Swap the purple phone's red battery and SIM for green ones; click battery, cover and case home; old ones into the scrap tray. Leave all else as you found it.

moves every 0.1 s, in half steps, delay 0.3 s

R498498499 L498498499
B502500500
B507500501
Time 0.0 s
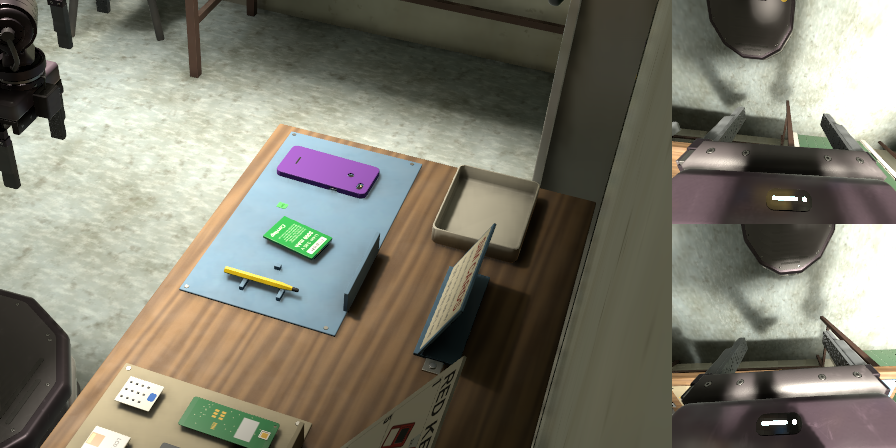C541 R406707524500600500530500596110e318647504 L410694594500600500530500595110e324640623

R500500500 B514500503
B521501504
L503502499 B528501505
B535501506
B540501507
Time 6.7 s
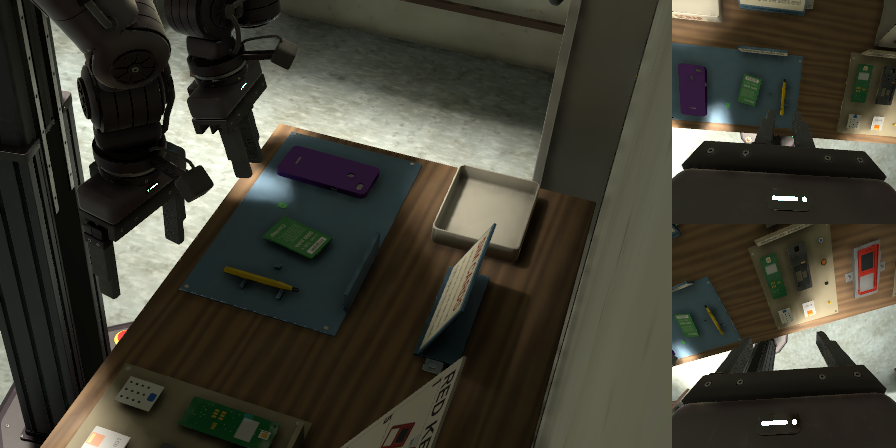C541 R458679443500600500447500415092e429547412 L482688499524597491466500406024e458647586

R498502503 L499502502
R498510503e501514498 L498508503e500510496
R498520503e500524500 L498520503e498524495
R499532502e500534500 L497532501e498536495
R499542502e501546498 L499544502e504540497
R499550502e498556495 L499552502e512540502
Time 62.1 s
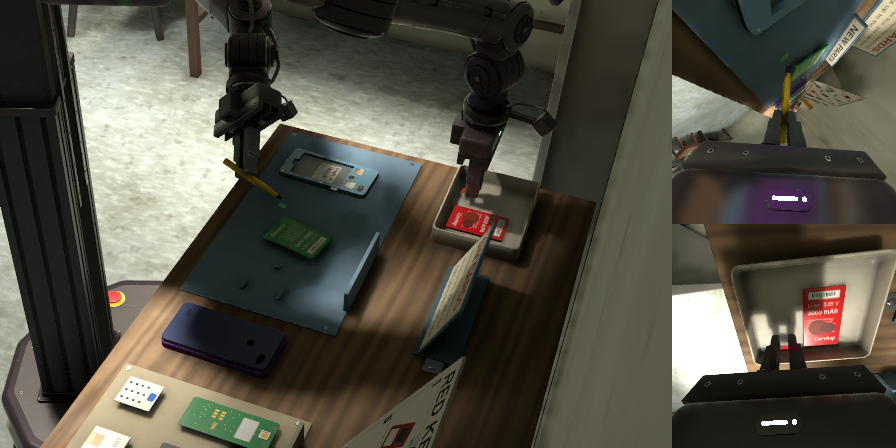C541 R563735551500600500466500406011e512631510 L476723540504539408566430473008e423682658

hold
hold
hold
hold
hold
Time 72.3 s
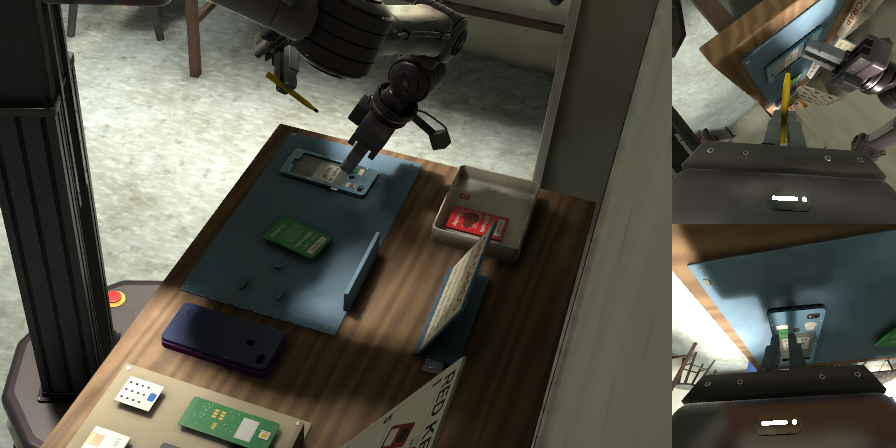C541 R515734564459590517462500408011e508636498 L489715587504538408566429474008e425661687

hold
hold
R501498498500500496500e505490503 L503502483
R504494497498500492500e504486497 L511506465
R508492493494500483500 L521514438
R512492491490500474500 L528518417
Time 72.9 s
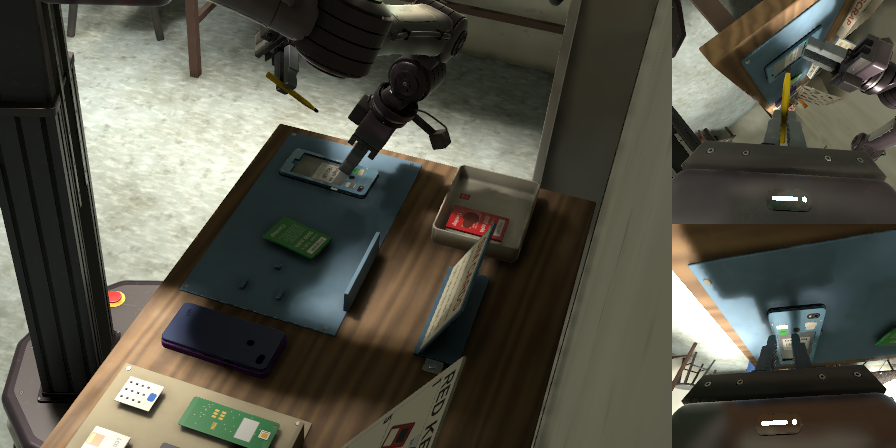C541 R515734564459590517462500408020e508636498 L489715587504538408566429474008e425661687

R516492488487500470500 L533518413
R517494491487500470500 L535520425503502499500
R516494493488500468500 L533518450
R516492493489500471500 L530516471
R512492495489500478500 L522512485
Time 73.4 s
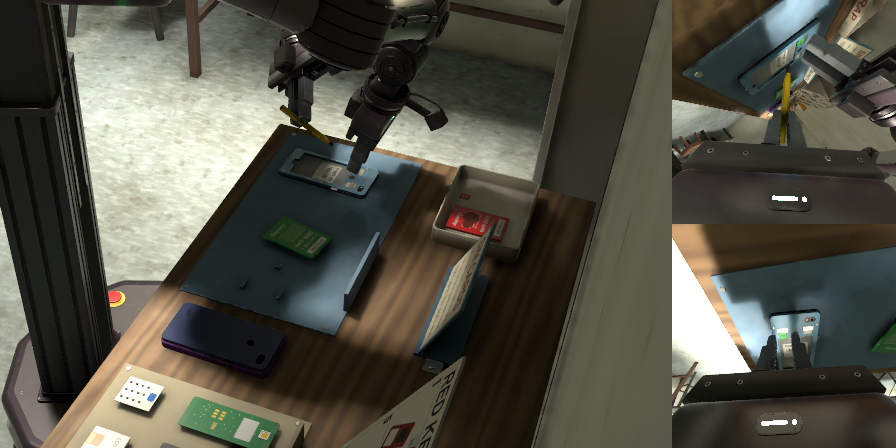C541 R518733563479597508462500407020e508632495 L496719568504538408565429473008e433673675

R506496497494500485500 L516506493
R501498498498500492500 L506502497
R499498497
hold
hold
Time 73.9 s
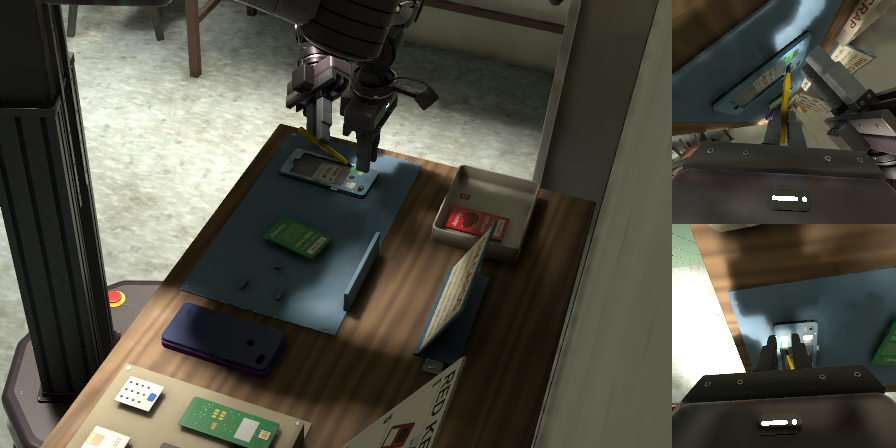C541 R522731561500600500462500408020e509630496 L503723562503539408565429473008e441678667

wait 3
L503504499500498500500
L505508498
L503508499499498502500
L500508500
L501506498500500500500
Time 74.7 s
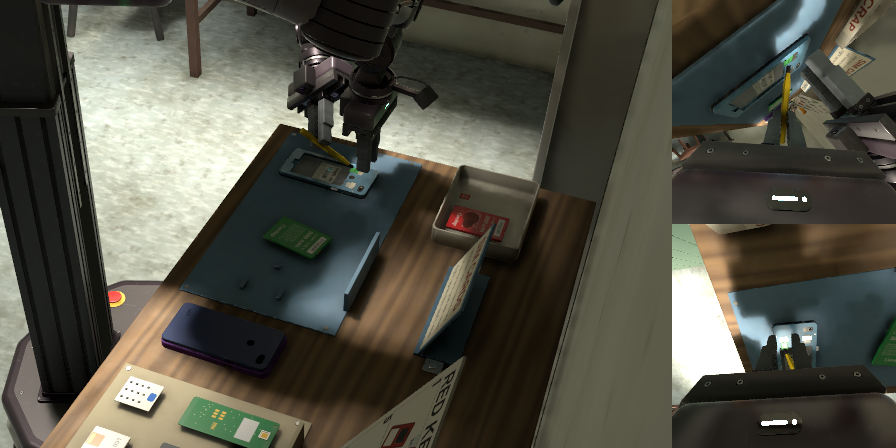C541 R522731561500600500462500408020e509630496 L504723562504539408565429473008e441678667

L505506496
L507504495
L506504497
L503500499
L498496499
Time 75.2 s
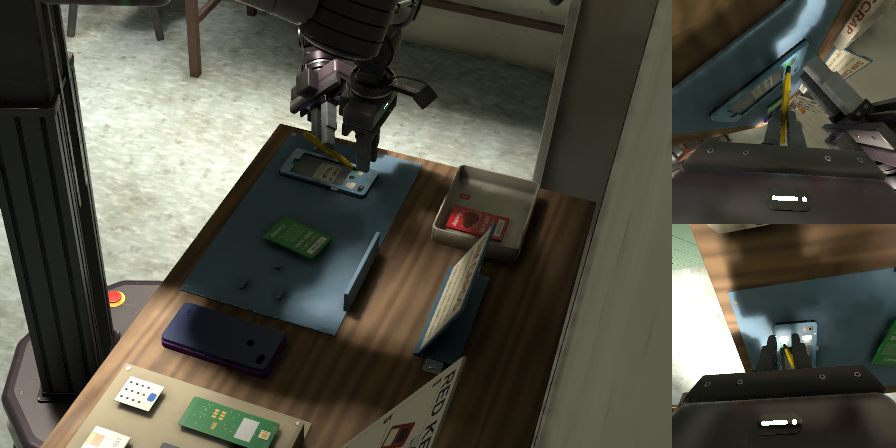C541 R522731561500600500462500408020e509630496 L505724561505538407565428474008e442679666

L495496502
L492498502
L492504502
L497506501
L501506498
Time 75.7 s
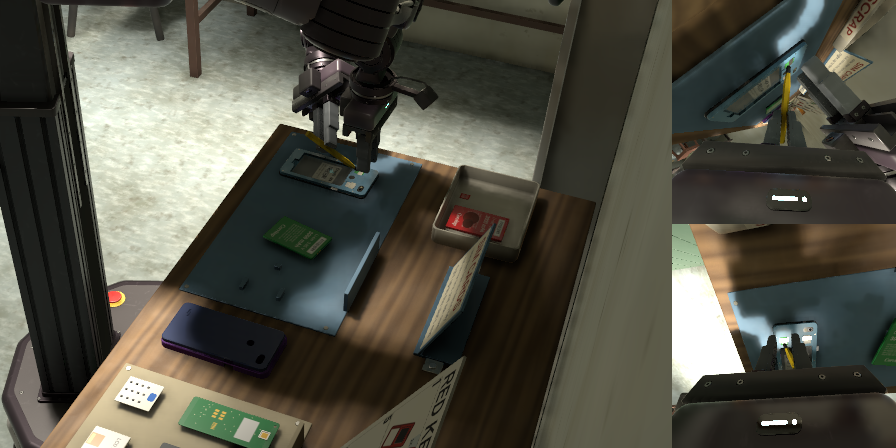C541 R522731561500600500462500408020e509630496 L506724561504538408566430474008e443679666

L505504496
L504500497
L504494497
L501494498
L495496502
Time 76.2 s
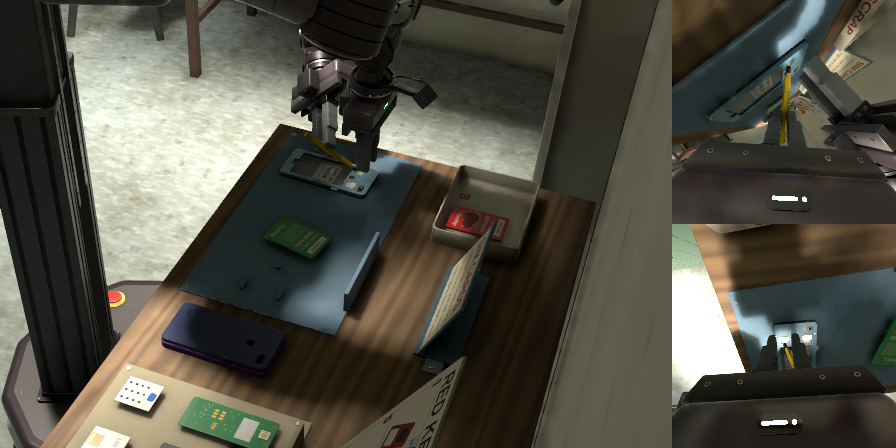C541 R522731561500600500462500408020e509630496 L505724561504538408565429474008e443679666

L489496503
L486496504
L487496502
L492498502
hold
